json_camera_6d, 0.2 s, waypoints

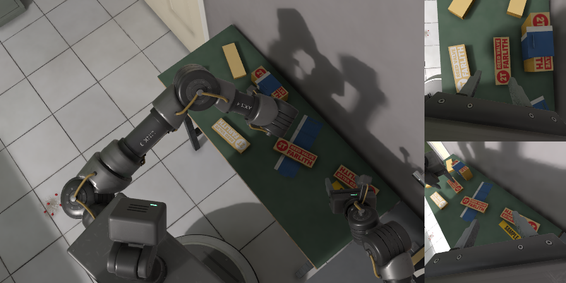R 369 114 1278, 0 -44 90, 100 -9 -4, 72. L 147 -76 1444, -11 0 99, 93 -36 11, 60. Base. Camera 1400, -9 -36 -93
{"right": {"position": [0.369, 0.114, 1.278], "rotation": [-0.094, -0.896, -0.434, 0.996, -0.085, -0.040], "gripper": 0.072}, "left": {"position": [0.147, -0.076, 1.444], "rotation": [-0.357, -0.933, -0.037, 0.927, -0.359, 0.106], "gripper": 0.060}, "base": [0.000, 0.000, 0.000]}

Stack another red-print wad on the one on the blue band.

{"right": {"position": [0.369, 0.113, 1.278], "rotation": [-0.103, -0.896, -0.433, 0.995, -0.097, -0.036], "gripper": 0.072}, "left": {"position": [0.141, -0.116, 1.479], "rotation": [-0.434, -0.868, -0.239, 0.878, -0.467, 0.103], "gripper": 0.060}, "base": [0.000, 0.000, 0.000]}
